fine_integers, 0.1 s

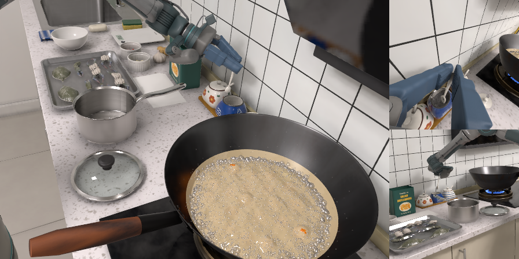R 693 -457 1064, 1 -91 -41, -98 8 -20, 5. Camera -142 -592 1470, 76 23 -61, 32 -94 6
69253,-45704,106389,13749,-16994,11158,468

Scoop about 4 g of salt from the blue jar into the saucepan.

70006,-48249,103356,13648,-17996,10862,0
